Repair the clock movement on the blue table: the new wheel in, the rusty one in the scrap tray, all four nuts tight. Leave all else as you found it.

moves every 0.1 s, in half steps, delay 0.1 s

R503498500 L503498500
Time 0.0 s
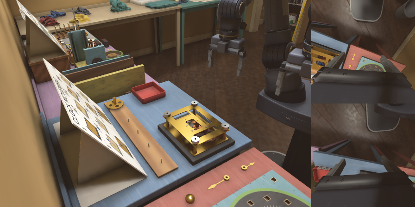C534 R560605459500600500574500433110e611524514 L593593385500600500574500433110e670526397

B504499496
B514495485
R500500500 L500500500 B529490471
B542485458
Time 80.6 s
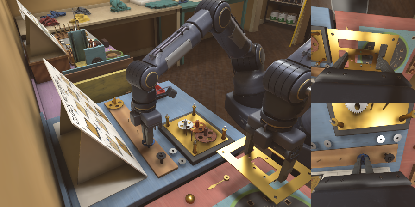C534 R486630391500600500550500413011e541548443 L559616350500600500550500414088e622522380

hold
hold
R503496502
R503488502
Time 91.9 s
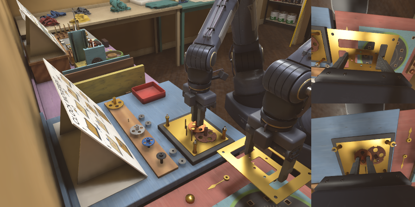C534 R527627407500600500550500413020e564525463 L559615350500600500550500414088e622521380

hold
R502498501
R502500501500500500480
hold
hold
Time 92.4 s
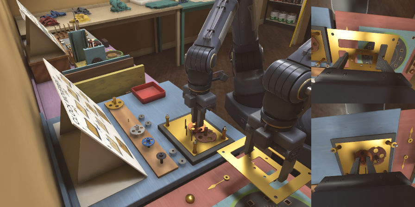C534 R527627407500600500550500413020e563525462 L559615350500600500550500414088e622521380

hold
hold
hold
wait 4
R502486501
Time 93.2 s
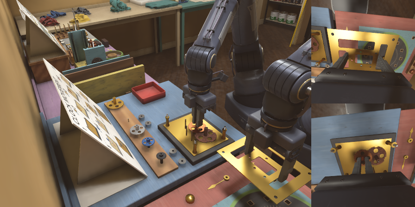C534 R527627407500600500550500413011e563525462 L559615350500600500550500414088e622521380

R502470501
R500448503
R500436503
R502442501
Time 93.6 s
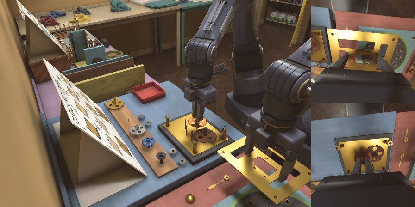C534 R527620408500600500550500413011e565524465 L559615350500600500550500414088e622521380

R500460503
R489480505
R474492508
R448498517
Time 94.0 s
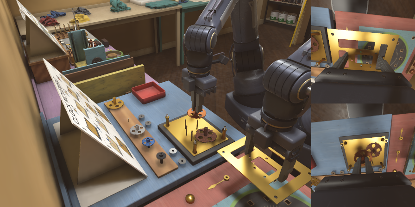C534 R526613408500600500550500413011e566523468 L559615350500600500550500414088e622521380

R425498524
R405500532
R392500535
R387498536
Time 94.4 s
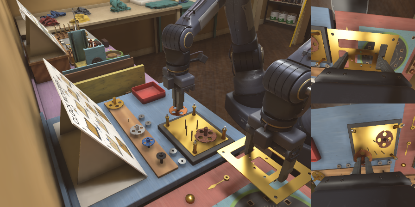C534 R509613413501600500550500413011e560526467 L559615350500600500550500414088e622521380

R384498536
R385508535
R388520534
R396536533
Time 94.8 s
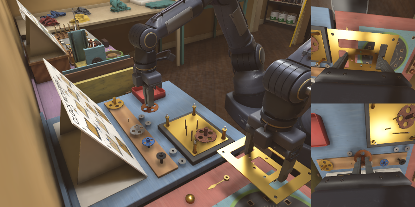C534 R484614420501600500550500413011e548532464 L559615350500600500550500414088e622521380

R410548528
R437542521500500503500
R463528513
R484512505
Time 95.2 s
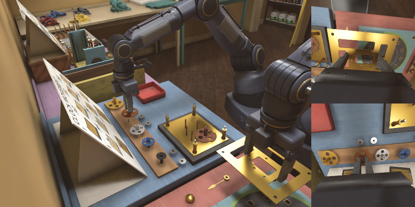C534 R468623425500600500550500413011e535543461 L559616350500600500550500414088e623521380

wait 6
R503498500
hold
L502496501
hold
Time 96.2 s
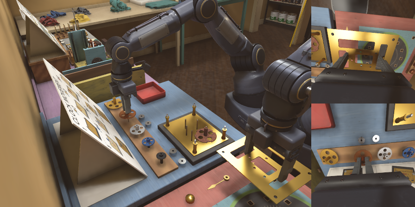C534 R466624425500600500550500413011e534544460 L559615350500600500550500414088e623521380

hold
R503502502
R503506502
R502508501
R502510501
R502512501
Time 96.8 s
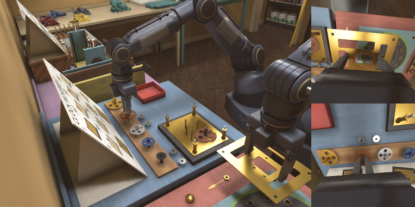C534 R466625425500600500550500413011e534544460 L559615350500600500550500414088e623521380

R502514501
R502516501
R502516501
R502512501
